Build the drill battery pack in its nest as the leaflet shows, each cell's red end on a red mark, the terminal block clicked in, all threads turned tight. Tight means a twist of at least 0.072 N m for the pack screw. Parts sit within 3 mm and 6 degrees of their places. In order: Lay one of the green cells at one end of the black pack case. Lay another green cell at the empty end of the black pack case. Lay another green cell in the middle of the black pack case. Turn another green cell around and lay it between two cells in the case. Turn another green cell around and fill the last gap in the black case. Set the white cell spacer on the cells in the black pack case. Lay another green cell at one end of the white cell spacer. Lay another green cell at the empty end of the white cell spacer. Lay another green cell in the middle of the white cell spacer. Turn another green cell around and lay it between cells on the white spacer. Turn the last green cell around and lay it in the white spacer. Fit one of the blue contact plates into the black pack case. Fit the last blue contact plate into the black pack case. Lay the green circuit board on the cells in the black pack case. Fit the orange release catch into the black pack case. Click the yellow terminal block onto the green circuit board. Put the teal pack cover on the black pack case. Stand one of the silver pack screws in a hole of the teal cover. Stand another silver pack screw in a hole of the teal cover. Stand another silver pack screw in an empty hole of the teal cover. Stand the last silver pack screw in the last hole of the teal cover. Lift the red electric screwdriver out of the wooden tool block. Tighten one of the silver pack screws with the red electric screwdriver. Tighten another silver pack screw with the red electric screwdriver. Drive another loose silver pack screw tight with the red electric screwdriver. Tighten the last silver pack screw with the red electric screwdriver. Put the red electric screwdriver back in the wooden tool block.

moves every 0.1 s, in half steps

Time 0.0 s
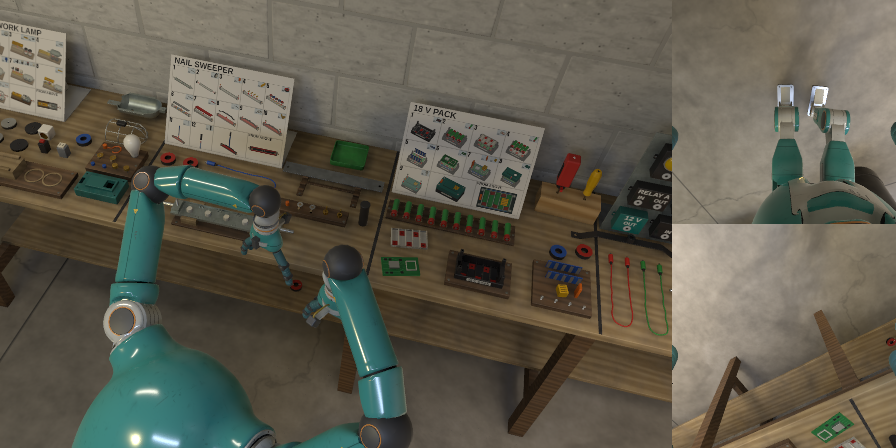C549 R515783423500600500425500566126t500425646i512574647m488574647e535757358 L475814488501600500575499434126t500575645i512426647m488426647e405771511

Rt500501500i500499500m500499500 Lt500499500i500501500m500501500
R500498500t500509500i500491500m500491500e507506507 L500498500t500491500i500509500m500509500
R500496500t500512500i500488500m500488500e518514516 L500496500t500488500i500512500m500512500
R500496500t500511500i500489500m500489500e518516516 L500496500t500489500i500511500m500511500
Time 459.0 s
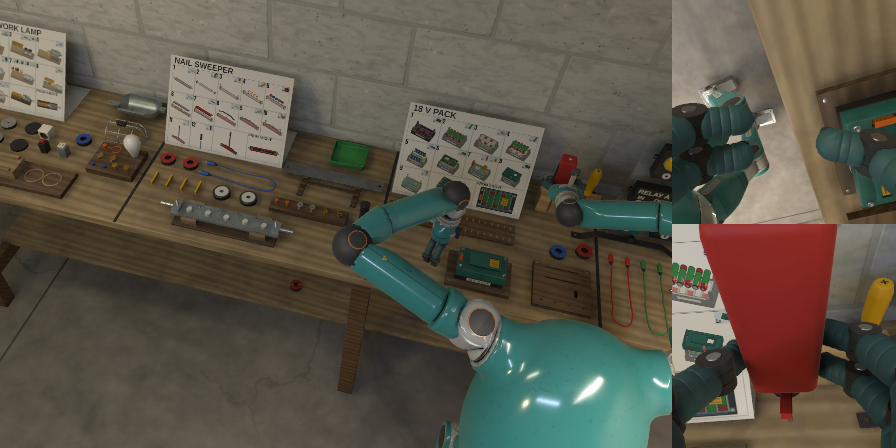C549 R681805565527539588596499471035t500473646i512525646m488525646e725756478 L587826510500600501556499583033t500526629i512476631m488476631e524770469

B550479499
B544482500
B536485500
B527488500
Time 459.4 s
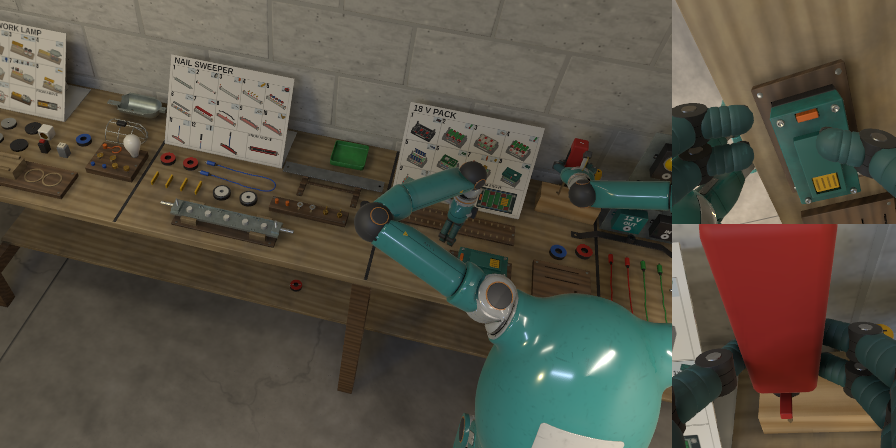C549 R694806582527539588596499471035t500473646i512525646m488525646e737756495 L600826528500600501556499583033t500526629i512476631m488476631e537770487

B518492500
B509496500
hold
hold
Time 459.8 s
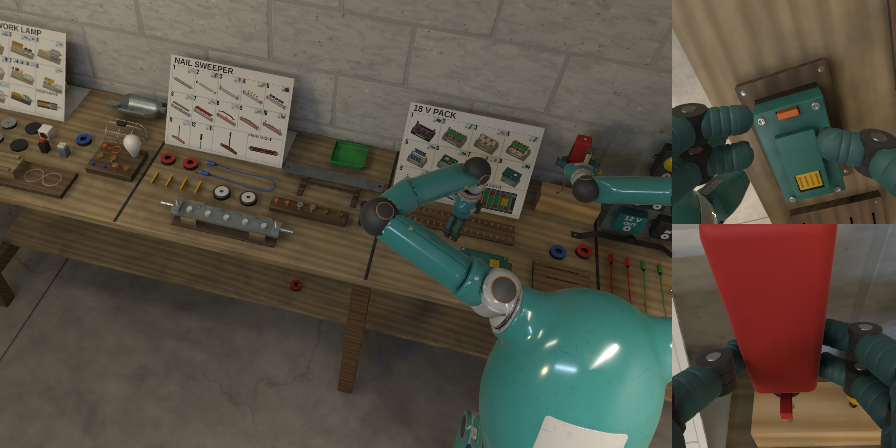C549 R697805586527539588596499471035t500473646i512525646m488525646e741756499 L603826532500600501556499583033t500526629i512476631m488476631e540770491

hold
hold
hold
hold
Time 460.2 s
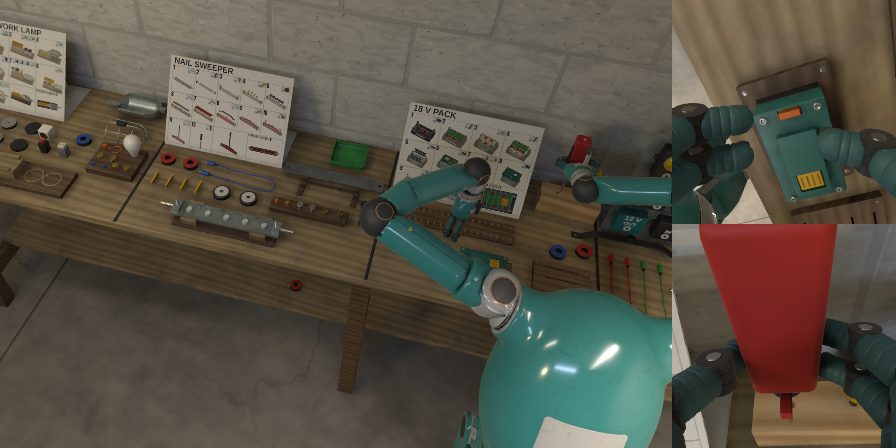C549 R697805586527539588596499471035t500473646i512525646m488525646e741756499 L603826532500600501556499583033t500526629i512476631m488476631e540770491

hold
R505508510
R510518525
R516528536501500501500
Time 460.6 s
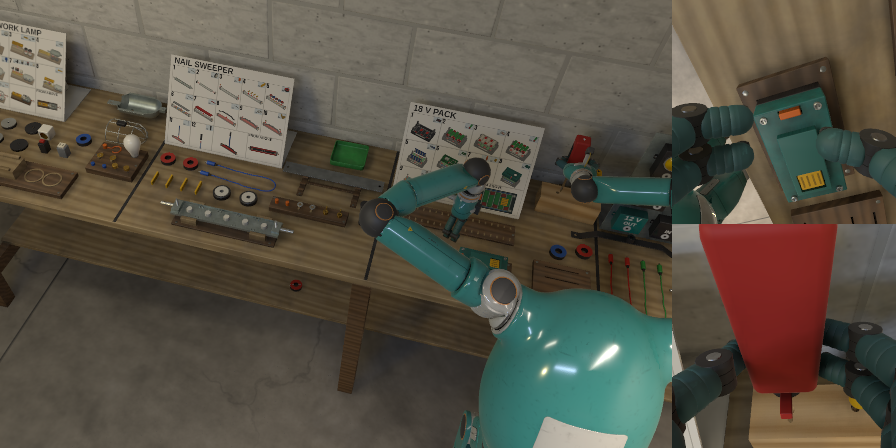C549 R698808589527539588596499471035t500473646i512525646m488525646e741758500 L603826532500600501556499583033t500526629i512476631m488476631e540770491

R516530539
R511532526500500503500
R505526510
R501520501
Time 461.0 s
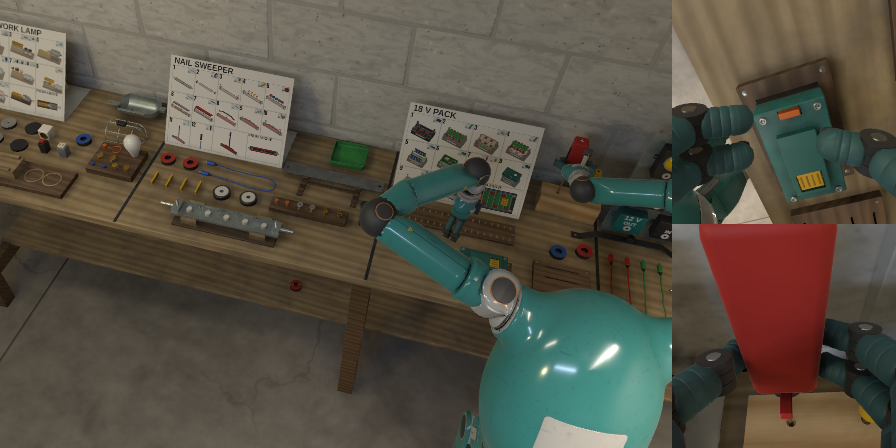C549 R701814594527539588596501471035t500473646i512525646m488525646e741763503 L603826532500600501556499583033t500526629i512476631m488476631e540770491

R500514500
R499508499
hold
hold
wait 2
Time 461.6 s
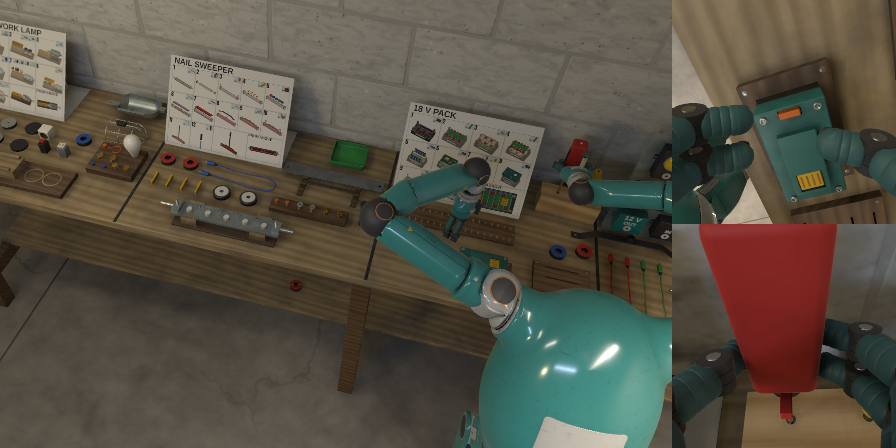C549 R701816594526539588596501471035t500473646i512525646m488525646e741764503 L603826532500600501556499583033t500526629i512476631m488476631e540770491

R500512500
R500530500
R500550500t500539481i500470487m500470487
R500558497e492526512
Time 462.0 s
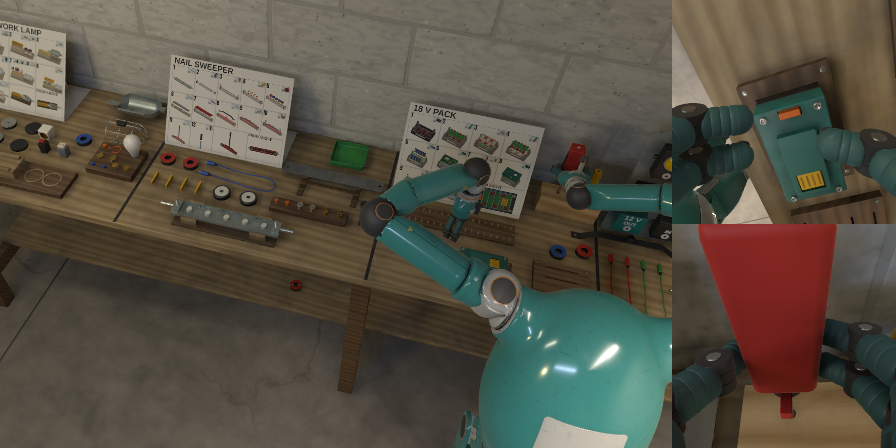C549 R701822594527539588596501471035t500473646i512525646m488525646e740768505 L603826532500600501556499583033t500526629i512476631m488476631e540770491

R500548497
R499532499t500530488i500477492m500477492
R500514500t500511497i500492498m500492498
Rt500499500i500501500m500501500
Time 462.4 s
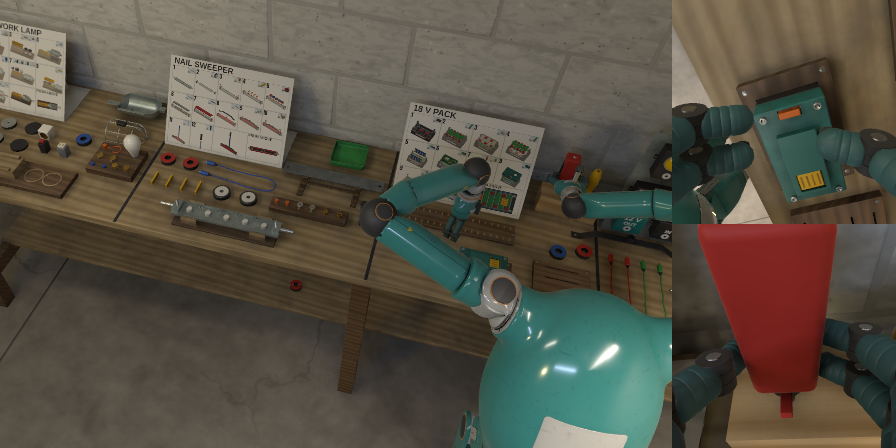C549 R701830594527539588596500471035t500473646i512525646m488525646e739772506 L603826532500600501556499583033t500526629i512476631m488476631e540770491

Rt500498500i500502500m500502500
Rt500497500i500503500m500503500
Rt500497500i500503500m500503500
Rt500490499i500509500m500509500
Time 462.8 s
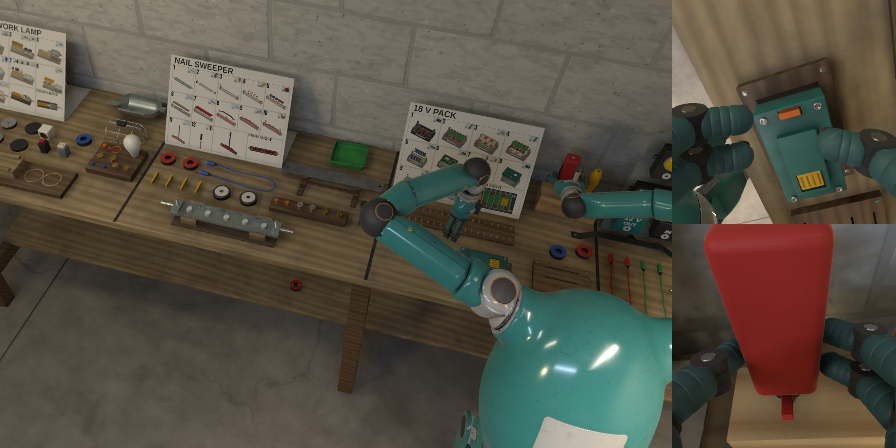C549 R700830594527539588596501471043t500469646i512529646m488529646e739772506 L603826532500600501556499583033t500526629i512476631m488476631e540770491

Rt500492499m500508500
Rt500495500
hold
hold
hold
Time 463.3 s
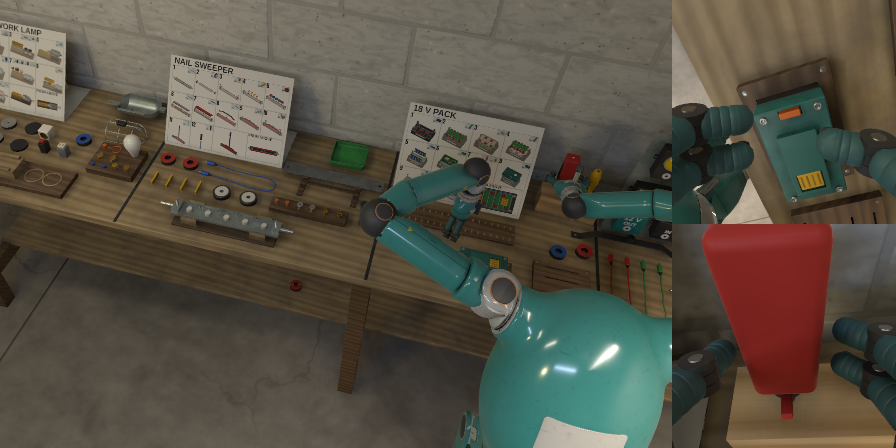C549 R701830594526539588596501471057t500462646i512537646m488537646e739772506 L603826532500600501556499583033t500526629i512476631m488476631e540770491

R495500485i500500501m500500501
R491500465
R486496444
R481490426
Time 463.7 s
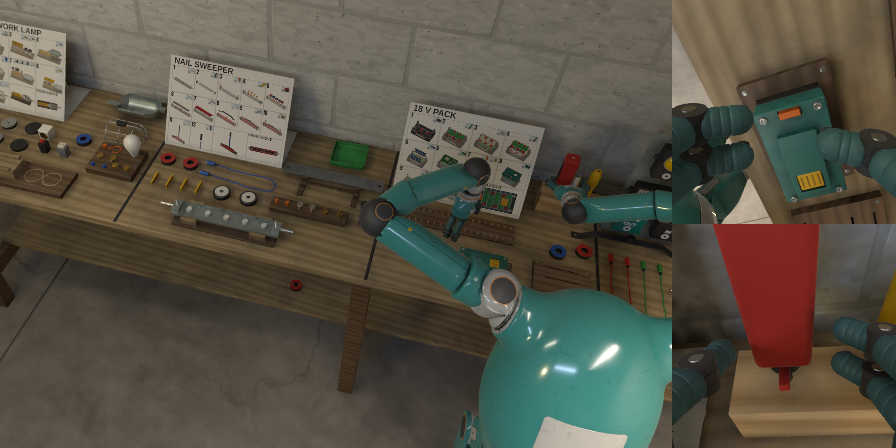C549 R699830587526539588596501471058t500462646i512537647m488537647e740770506 L603826532500600501556499583033t500526629i512476631m488476631e540770491

R477476413
R478464415e496456483
R485466434
R490476458
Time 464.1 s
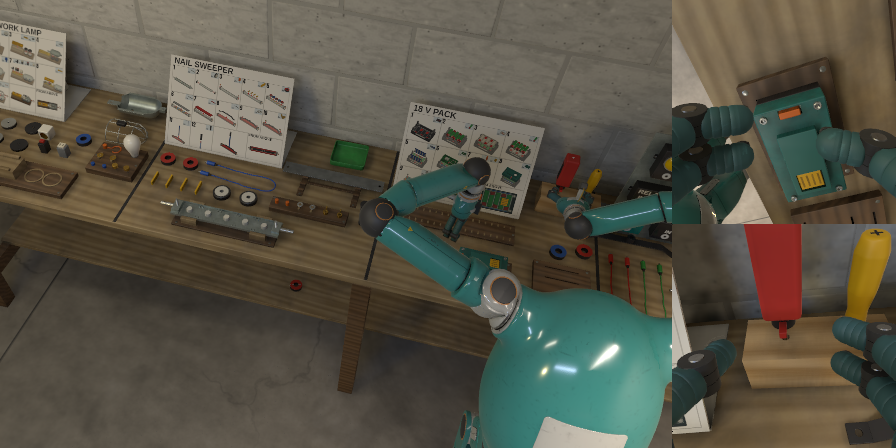C549 R694824570526539588596501471058t500462646i512537647m488537647e740762503 L603826532500600501556499583033t500526629i512476631m488476631e540770491

R495492482
R498496496
hold
hold
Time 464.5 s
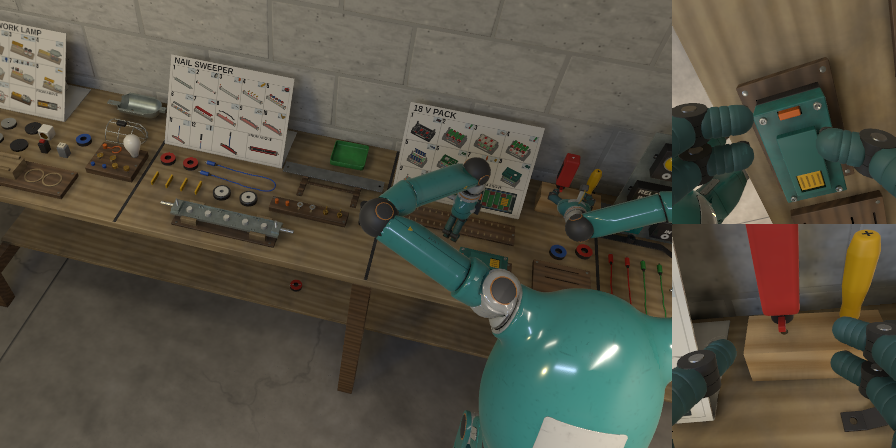C549 R694823568527539588596501471058t500462646i512537647m488537647e740761502 L603826532500600501556499583033t500526629i512476631m488476631e540770491

hold
hold
hold
hold
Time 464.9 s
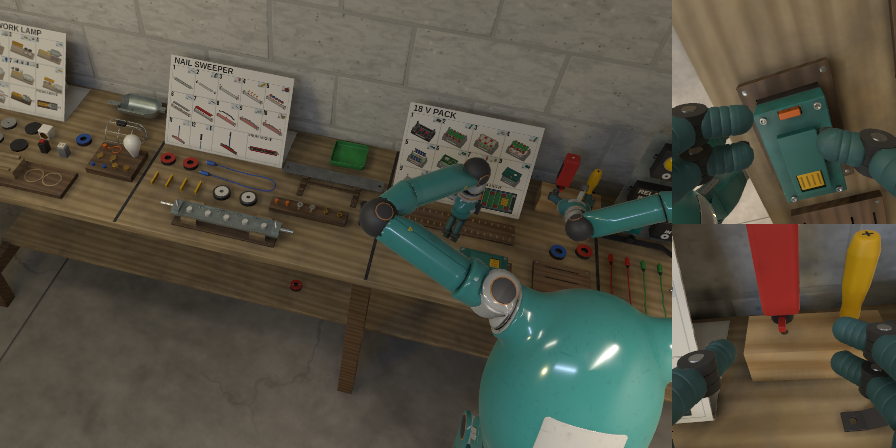C549 R694823568527539588596501471058t500462646i512537647m488537647e740761502 L603826532500600501556499583033t500526629i512476631m488476631e540770491

hold
hold
hold
hold
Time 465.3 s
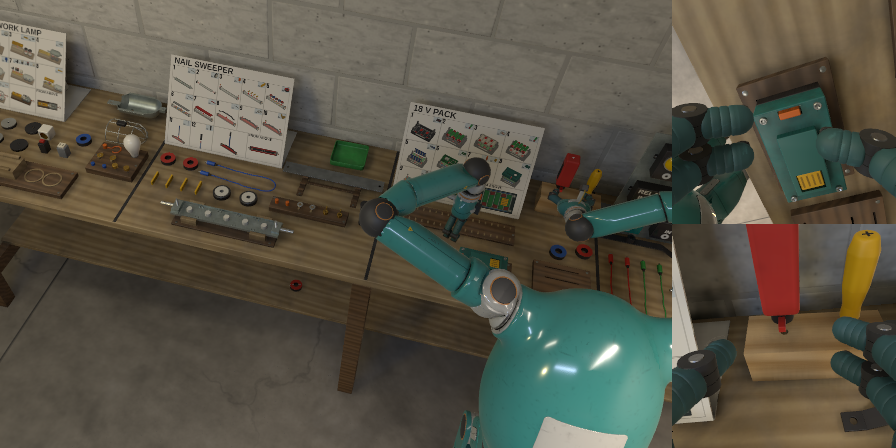C549 R694823568527539588596501471058t500462646i512537647m488537647e740761502 L603826532500600501556499583033t500526629i512476631m488476631e540770491

done
